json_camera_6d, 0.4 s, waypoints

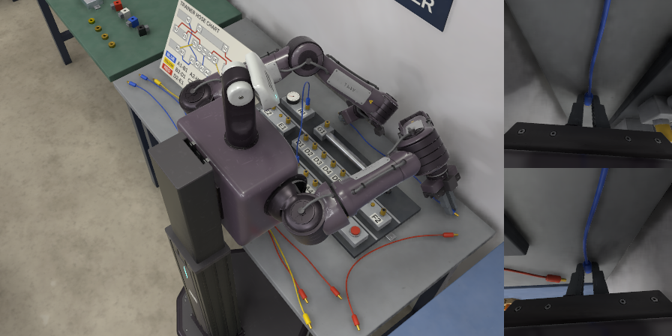R 585 119 1524, 44 83 33, 75 -55 37, 12. L 312 -175 1753, -29 9 95, -84 46 -30, 12. Base. Camera 1333, -4 -59 -80
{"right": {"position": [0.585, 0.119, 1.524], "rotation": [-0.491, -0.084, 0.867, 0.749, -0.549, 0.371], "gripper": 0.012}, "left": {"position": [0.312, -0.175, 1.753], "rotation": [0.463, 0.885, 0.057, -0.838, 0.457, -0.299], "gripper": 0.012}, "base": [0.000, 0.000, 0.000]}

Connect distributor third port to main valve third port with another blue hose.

{"right": {"position": [0.542, 0.060, 1.470], "rotation": [-0.527, -0.503, 0.685, 0.819, -0.516, 0.251], "gripper": 0.000}, "left": {"position": [0.292, -0.216, 1.682], "rotation": [0.549, 0.756, -0.357, -0.834, 0.465, -0.297], "gripper": 0.000}, "base": [0.000, 0.000, 0.000]}
